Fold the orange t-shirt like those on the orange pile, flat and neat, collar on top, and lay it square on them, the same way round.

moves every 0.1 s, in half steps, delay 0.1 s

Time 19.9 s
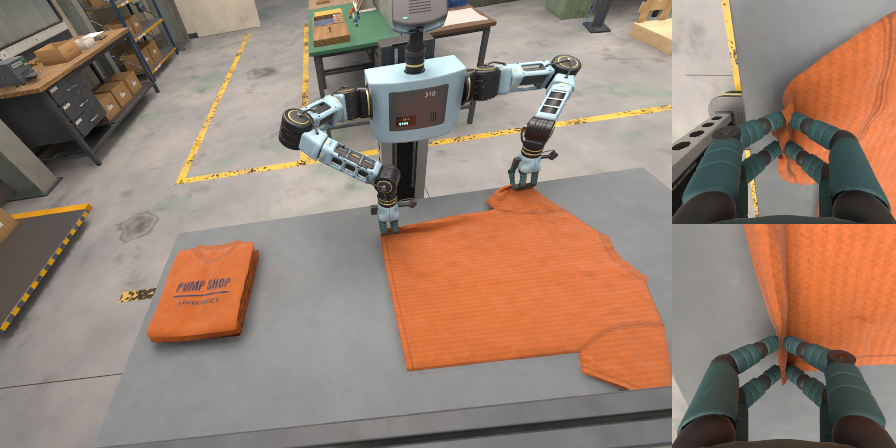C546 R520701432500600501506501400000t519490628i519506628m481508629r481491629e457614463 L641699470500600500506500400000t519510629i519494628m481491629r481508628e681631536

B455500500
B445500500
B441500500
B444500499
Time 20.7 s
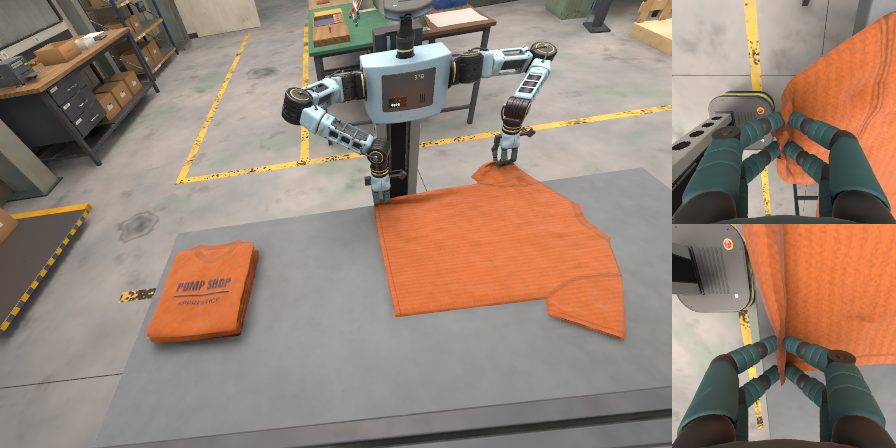C546 R517701469500600500506500400000t519490628i519506628m481508629r481491629e455614498 L638699508500600499506499400000t519510629i519494628m481491629r481508628e679631571

hold
hold
hold
hold
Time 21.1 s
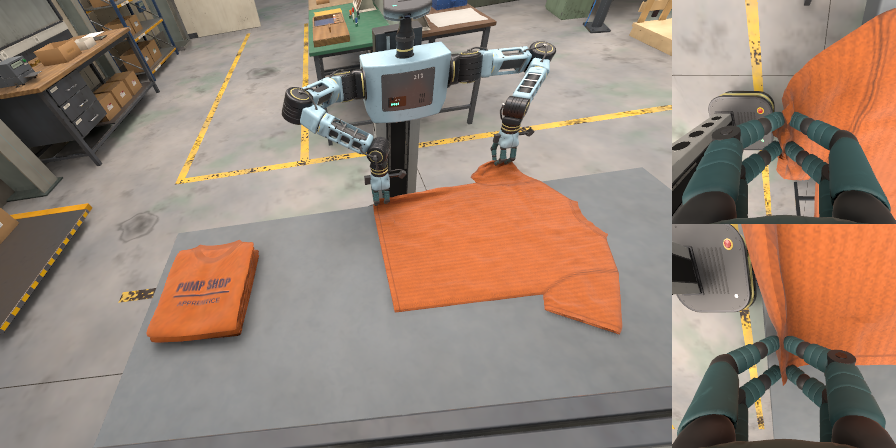C546 R517701469500600501506501400000t519490628i519506628m481508629r481491629e455614500 L638699508500600500506500400000t519510629i519494628m481491629r481508628e679631572

hold
hold
hold
hold
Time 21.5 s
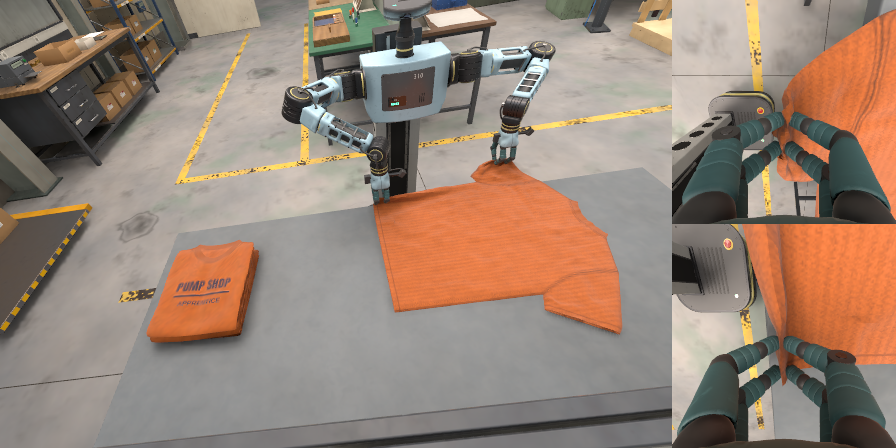C546 R517701470500600500506500400000t519490628i519506628m481508629r481491629e455614500 L638699508500600500506500400000t519510629i519494628m481491629r481508628e679631572

hold
hold
hold
hold
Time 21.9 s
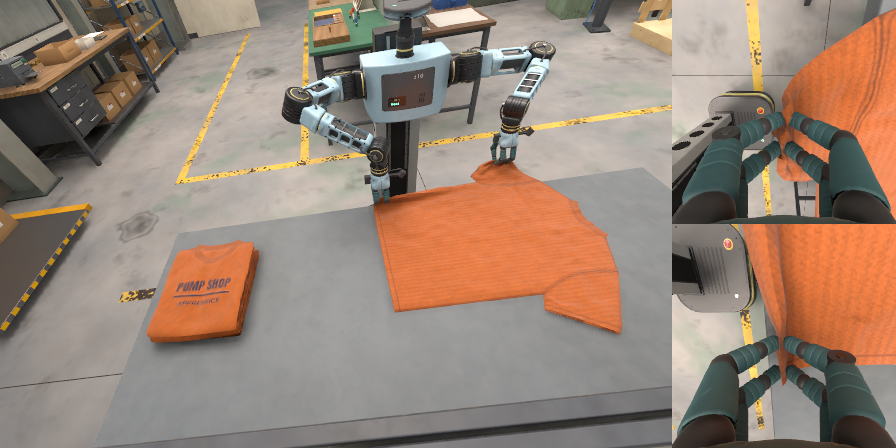C546 R517701470500600500506500400000t519490628i519506628m481508629r481491629e455614500 L638699509500600500506500400000t519510629i519494628m481491629r481508628e679631572

R498496500 L500486498
R500494498502500500500 L499472494
R500490496 L499458488
R499490494504500500500 L499452484
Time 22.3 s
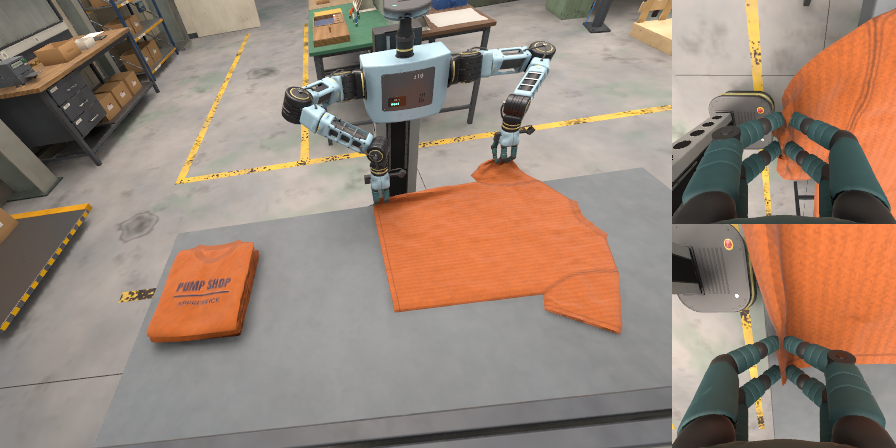C546 R518700470500600501506501400000t519490628i519506628m481508629r481491629e455614500 L638696507500600500506500400000t519510629i519494628m481491629r481508628e679631572

R499490492 L500448478
R499490490504500500500 L502446472498500500500
R499490488504500500500 L501444466
R499488488504500500500 L501444460
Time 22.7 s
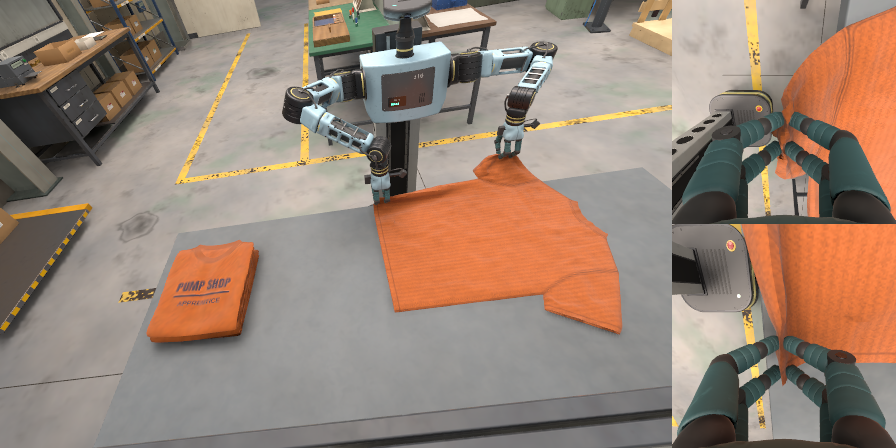C546 R518699468500600503506503400000t519490628i519506628m481508629r481491629e455613500 L639687503500600499506499400000t519510629i519494628m481491629r481508628e679630568

R499488486504500500500 L502442452
R501488484506500501500 L501444446
R501490484506500501500 L503446438
R500490482506500499500 L502448432498500500500
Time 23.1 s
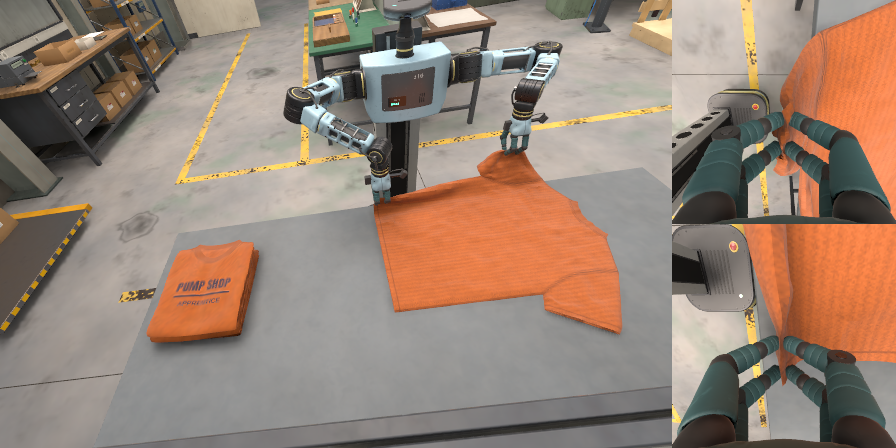C546 R518697465499600506506506400000t519490628i519506628m481508629r481491629e457613499 L639678494500600499506499400000t519510629i519494628m481491629r481508628e680626560

R500492482506500499500 L504452425
R500492480 L503458421
R500494480506500499500 L503464415
R500494480 L504472409498500498500e479466423
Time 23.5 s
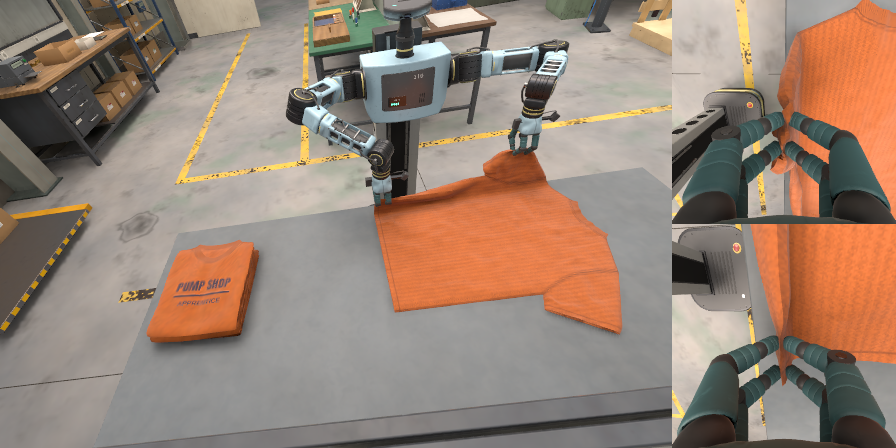C546 R518696462500600509506509401000t519490628i519506628m481508629r481491629e459614497 L640671481500600499506499400000t519510629i519494628m481491629r481508628e678622549

R500496480506500501500 L504478407e475466424
R500496480506500501500 L504486405496500498500
R500498480506500501500 L504496405
R500500480506500499500 L504504407
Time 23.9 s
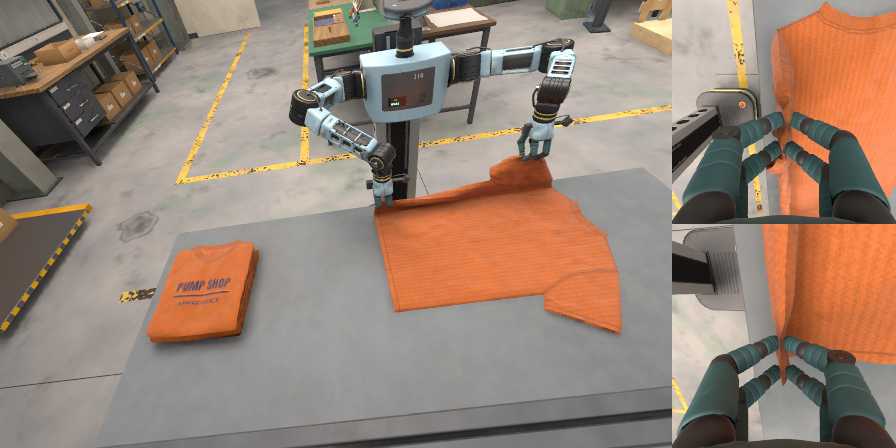C546 R518695458499599513506513401000t519490629i519506628m481508629r481491629e462615496 L641669466500600498506498400000t519510629i519494628m481491628r481508628e674617536

R500502480506500499500 L504512409
R498502480 L505520411496500498500
R498504482506500499500 L505530415
R500506482 L505536419
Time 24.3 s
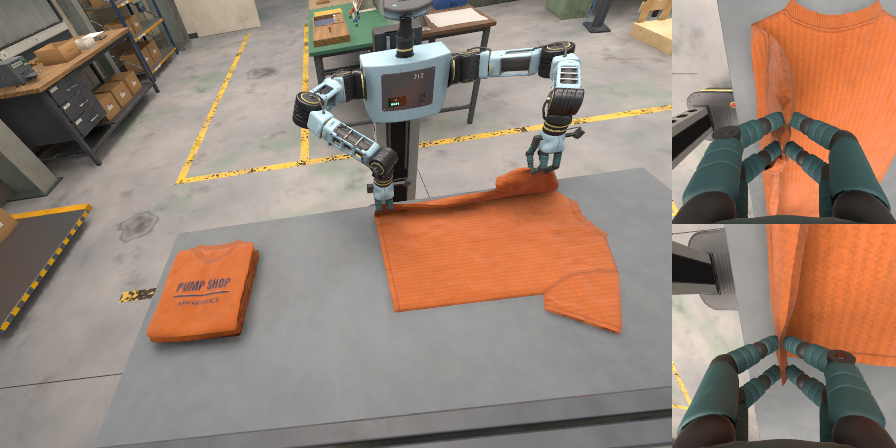C546 R518696455499599517506517402000t519490629i519506628m481508629r481491629e464616494 L642671451500600498506498400000t519510629i519494628m481491628r481508628e667616525

R500506482506498499500 L504544427
R501506484 L504548431
R501508486506500501500 L505552439496500498500
R499510486 L503556444
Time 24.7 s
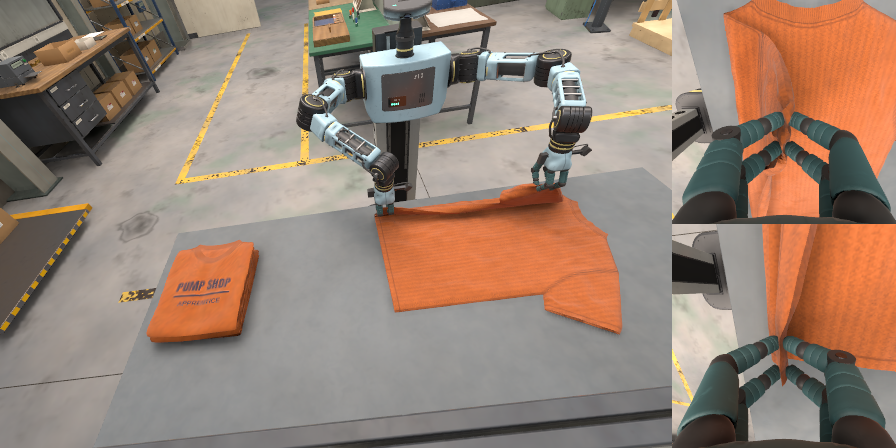C546 R519697452499598520506520402000t519490629i519506628m481508629r481491629e467618492 L643679439500600497506497400000t519510629i519494628m481491628r481508628e660619515

R499510488504500500500 L504558451
R499510488504500500500 L502560458
R499510490504500500500 L503560466
R501510490504500500500 L501558470496500500500
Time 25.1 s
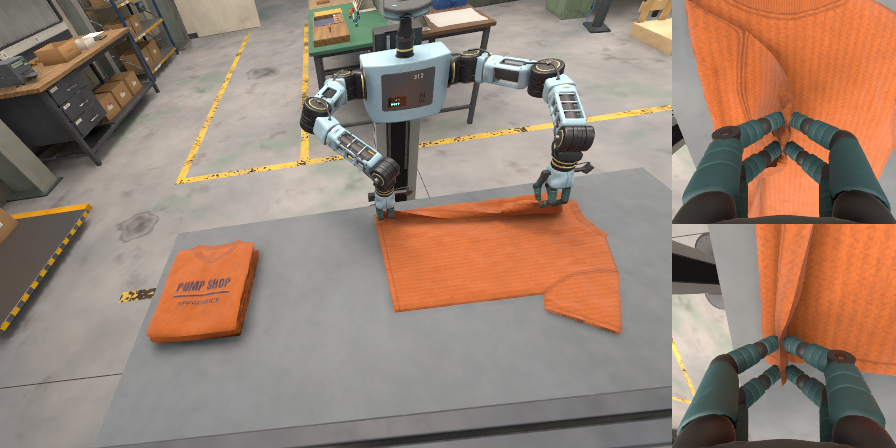C546 R519699450499598522506522403000t519490629i519506628m481508629r481491629e469620491 L643687431500600497506497400000t519510629i519494628m481491628r481508628e655622510

R501508492504500500500 L502556476
R499508494504500500500 L500552482
R500508496 L501548488498500498500
R498508496502500502500 L501542492
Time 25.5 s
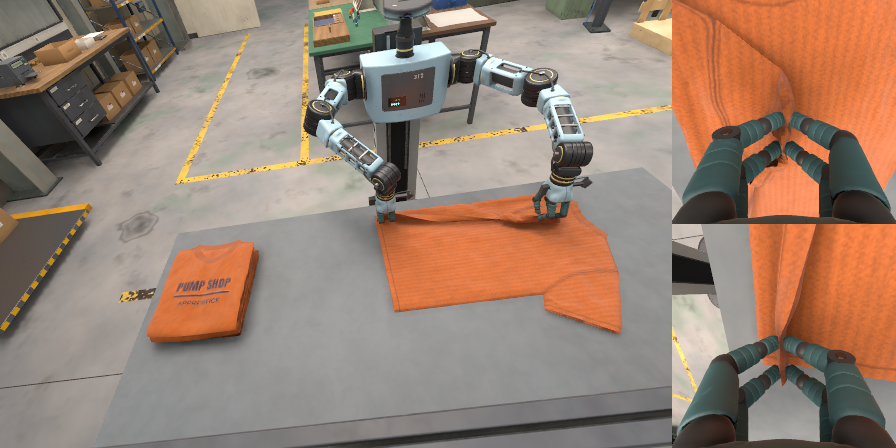C546 R519700448499597525506525403000t519490629i519506628m481508629r481491629e472622490 L643697427500600496506496400000t519510629i519494628m481491628r481508628e649628505

L499528494
R498502500502500500500
hold
hold
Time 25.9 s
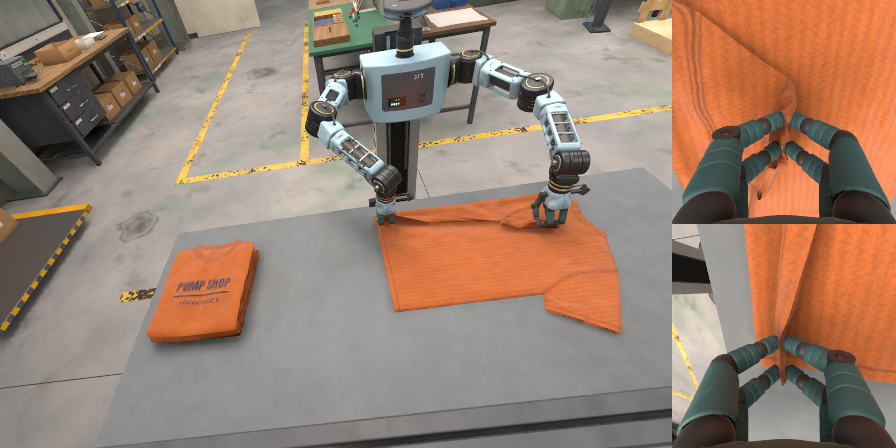C546 R519701447499597526506526404000t519490629i519506628m481508629r481491629e473623490 L643701426500600495506495400000t519510629i519494628m481491628r481508628e647630504

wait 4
R500500502498500500500 L501498506
R500500502496500500500 L503500510
R500498500494500501500 L505502512
R498498500492500499500e496488502 L505504514
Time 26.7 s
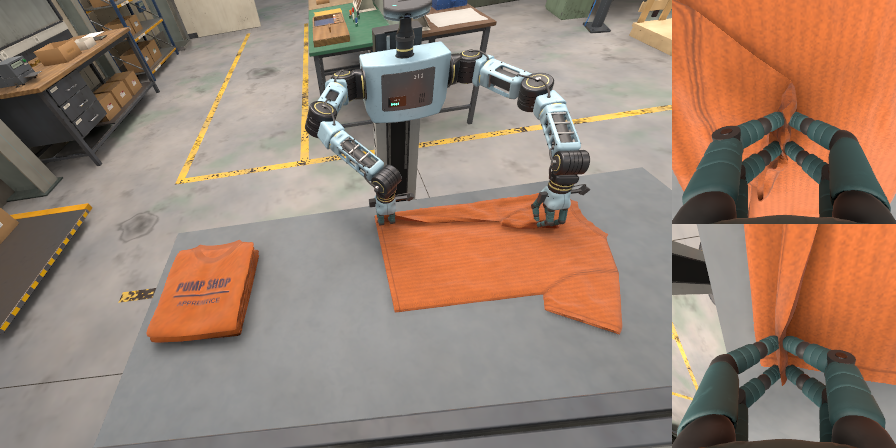C546 R519701447499597525506525403000t519490629i519506628m481508629r481491629e473623490 L644701426500600495506495400000t519510629i519494628m481491628r481508628e648630505

R498498500490500499500e494490502 L507504513e507496507
R498498500490500499500 L505504514
R498498500492500501500 L505502514
R498498500494500501500 L505502514
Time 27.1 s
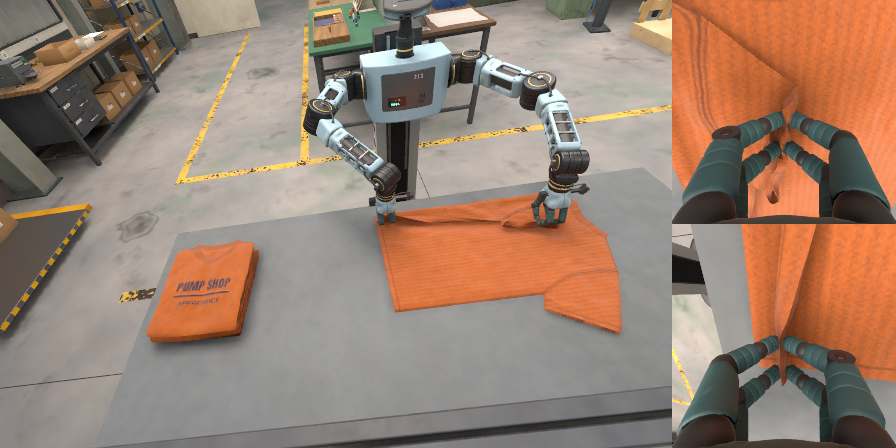C546 R519701447499598520506520402000t519490629i519506628m481508629r481491629e471621491 L645702428500600495506495400000t519510629i519494628m481491628r481508628e650630506

hold
Rt500517492i500477485m500474484r500526484 Lt500483492i500523486m500526485r500475485
Rt500514494i500480489m500478488r500523488 Lt500486493i500519489m500521488r500479488
Rt500512494i500482490m500480489r500521489 Lt500488495i500517491m500520490r500481490
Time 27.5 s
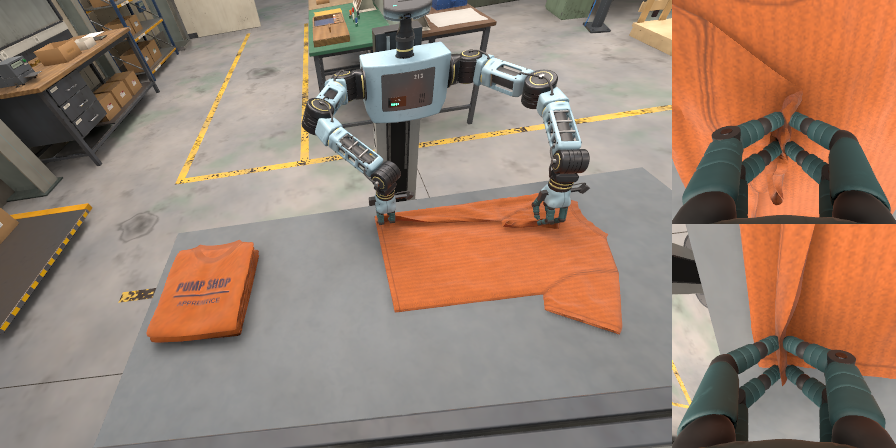C546 R519701447499598518506518402001t519490629i519506628m481508629r481491629e471621491 L646703429500600495506495400001t519510629i519493628m481492629r481508629e651629507

Rt500508497i500488494m500486493r500515493 Lt500492497i500512495m500514494r500487494
Rt500499500i500501500m500499499r500502499 Lt500501500i500499500m500501499r500500499
Rt500493502i500510503m500508502r500493502 Lt500507502i500490503m500492502r500509502
Rt500492502i500512503m500510502r500491502 Lt500508502i500488503m500490502r500510502
Ri500511503m500510502r500490502 Lt500507502i500489503m500490502r500510503
Rt500495501i500508501m500507501r500493501 Lt500505500i500492501m500493501r500507501
